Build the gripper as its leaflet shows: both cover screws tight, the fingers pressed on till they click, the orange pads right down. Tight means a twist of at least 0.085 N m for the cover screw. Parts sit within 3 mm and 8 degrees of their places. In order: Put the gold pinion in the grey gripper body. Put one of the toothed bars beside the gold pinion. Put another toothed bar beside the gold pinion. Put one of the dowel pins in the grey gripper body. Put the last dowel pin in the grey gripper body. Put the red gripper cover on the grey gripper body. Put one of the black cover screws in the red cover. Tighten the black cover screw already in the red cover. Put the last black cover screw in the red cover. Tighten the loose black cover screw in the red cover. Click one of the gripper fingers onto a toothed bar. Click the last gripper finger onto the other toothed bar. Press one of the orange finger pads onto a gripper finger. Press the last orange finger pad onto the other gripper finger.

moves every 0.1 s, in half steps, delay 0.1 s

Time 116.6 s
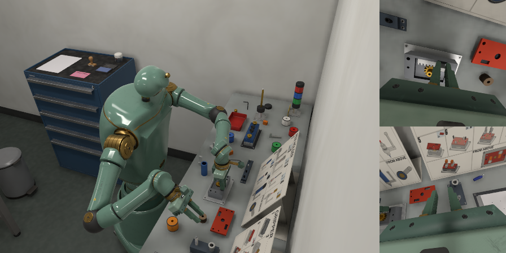C536 R502750446569567472462500407026e402743440 L531775508508600497461500408011e529723582

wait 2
L502502501
L502500501497500501515
L502500501497500501511
hold
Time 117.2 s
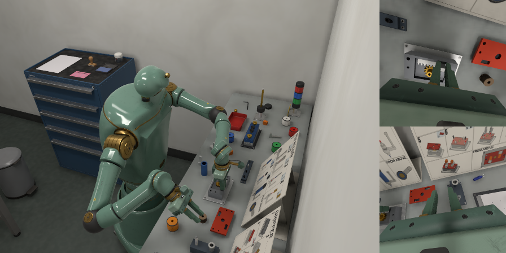C536 R502750446569567472462500407026e402743440 L531776508508600497461500408026e529723582

L498498499
L498494499
L499482502
L501468503
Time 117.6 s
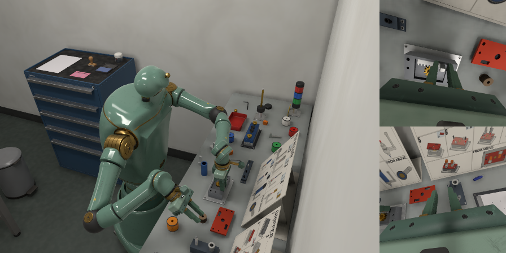C536 R502750446569567472462500407026e402743440 L531775508508600496461500408022e529722582

L507452511501494498500
L518446525499488497500
L536462545499478494500
L552484565498468492523
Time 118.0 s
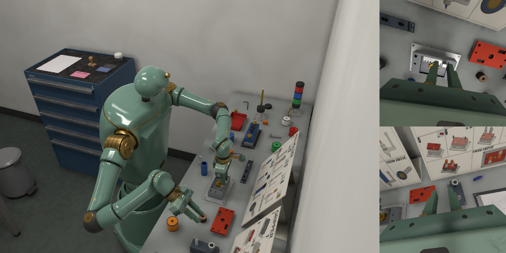C536 R502750446569567472462500407026e402743440 L533766510509599496465500406022e531717584

L557496575499464490500
L559498576500464488500
L557500575500464488500
L557500575502464489500
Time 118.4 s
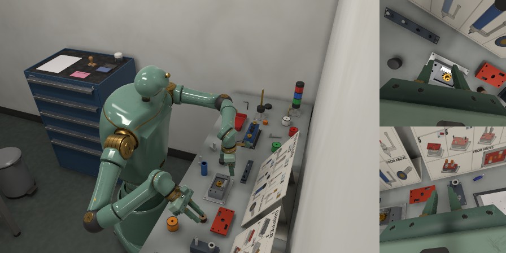C536 R502750446569567472462500407026e402743440 L546764527519598498492500400045e538713602

L559500576502464489500
L558500578502464489500
L556500577504464490500
L556498577505464489500
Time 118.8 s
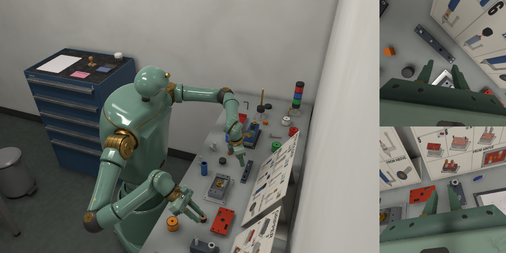C536 R502750446569567472462500407026e402743440 L557765541525597503516499401045e540711611

L556498577505464489500
L557500579506464490500
L557500579506464490500
L555498578506464490500
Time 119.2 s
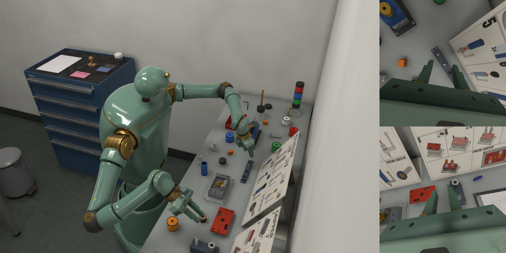C536 R502750446569567472462500407026e402743440 L569765558531594514541500409045e541709621

L555498578508462491500
L555498578507462493500
L553498577507464493500
L553498577508464491500
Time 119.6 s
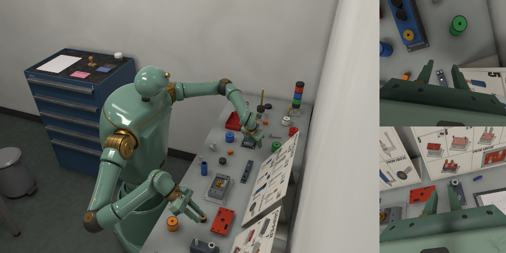C536 R502750446569567472462500407026e402743440 L582764576531591528567500426045e540707629

L552500579510464492500
L552500579510464492500
L552498579510464495500
L552498579510466495500
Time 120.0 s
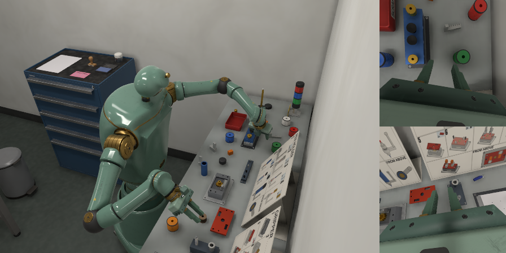C536 R502750446569567472462500407026e402743440 L592764591528587540582500443045e540707631

L552500576510466495500
L550504575512464496500
L546516570512466496500
L539532559509472496500
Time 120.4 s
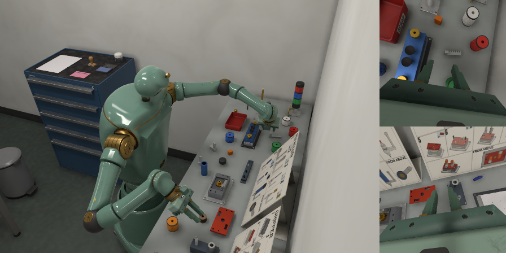C536 R502750446569567472462500407026e402743440 L604765610516582554595501470045e541711625

L524542538507482497500
L510544518504492498500
L502530504
L501512498
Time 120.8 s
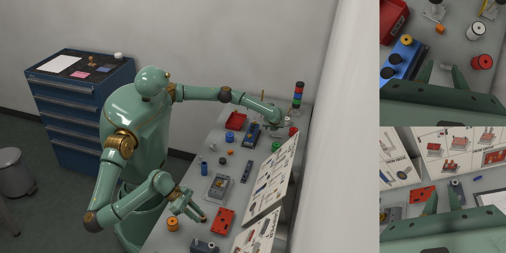C536 R502750446569567472462500407026e402743440 L609773617510580559598500482045e540717619

L499502497
L498500499500500500500
hold
hold
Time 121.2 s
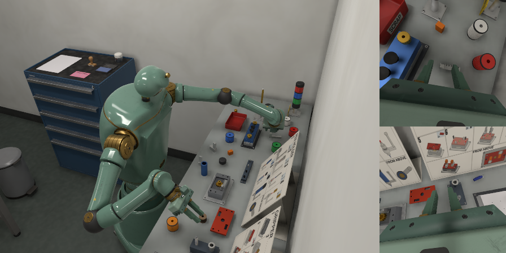C536 R502750446569567472462500407026e402743440 L609774617511580559598500482045e540717619

hold
hold
hold
L498500499
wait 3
L501506506
L503514511500498500484
L503520511
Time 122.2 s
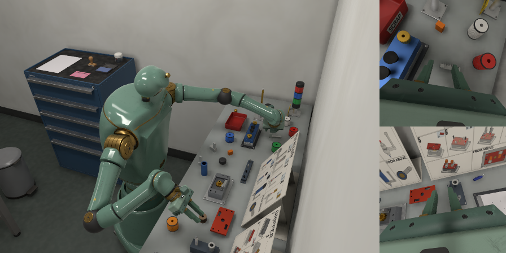C536 R502750446569567472462500407026e402743440 L609775617511580559598500482042e540718618

L503524511
L500526507
L499522502
L500516500
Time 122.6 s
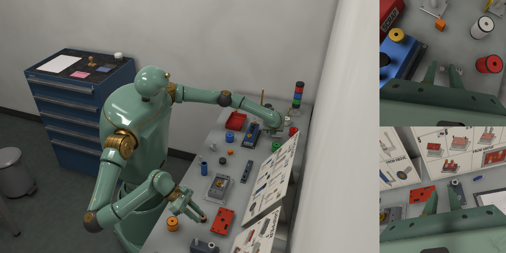C536 R502750446569567472462500407026e402743440 L609779619510580559598500483029e540720617

L500512500
L500506500
hold
hold
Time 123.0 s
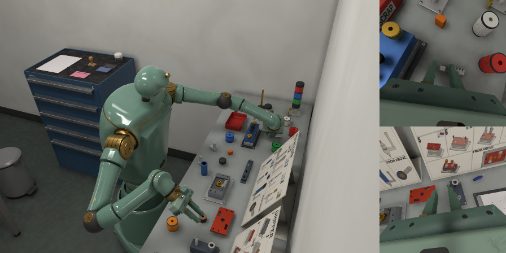C536 R502750446569567472462500407026e402743440 L609782619510580559598500482029e540722616

L498500499498500499471
hold
L499498502
hold
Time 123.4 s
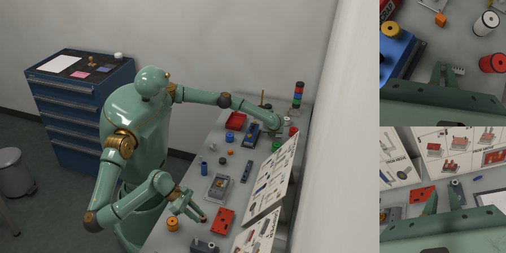C536 R502750446569567472462500407026e402743440 L609783619511580559598500482011e540722617

hold
L500492500
L500486500
L498476499
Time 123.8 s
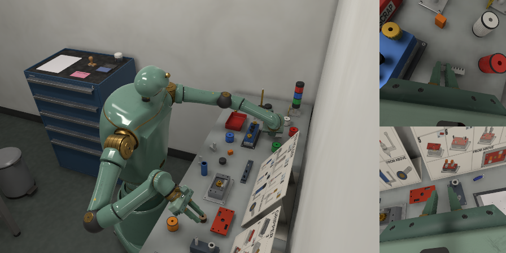C536 R502750446569567472462500407026e402743440 L609781619511580559598500482011e540721617

L498470499
L499468502
L499472502
hold
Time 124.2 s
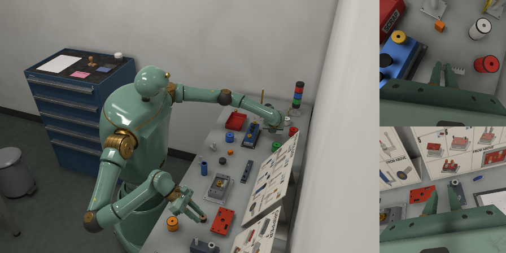C536 R502750446569567472462500407026e402743440 L609776619511580559598500483011e540719619

hold
hold
L499498502
L500494500
L498476499500504500500
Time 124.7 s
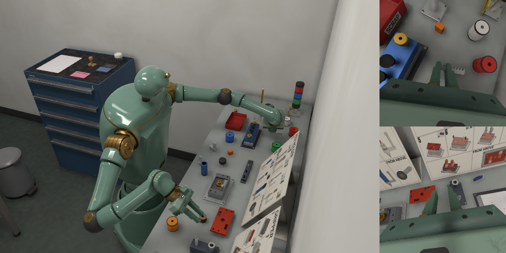C536 R502750446569567472462500407026e402743440 L609775619510580559598500483011e540718619

L497456493501510498500
L490438482501520498500e503456542
L480432467500528500500
L468448452500532500500
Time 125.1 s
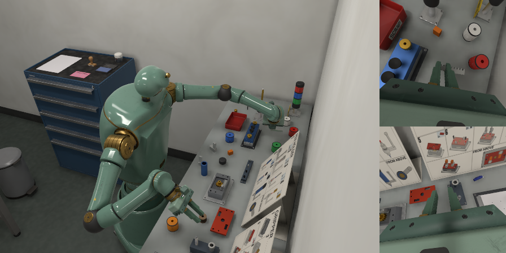C536 R502750446569567472462500407026e402743440 L609767617516580558597499475011e541713625

L463468442500534500500
L459486437502536501500
L458494432501536503500
L456498431500536500500
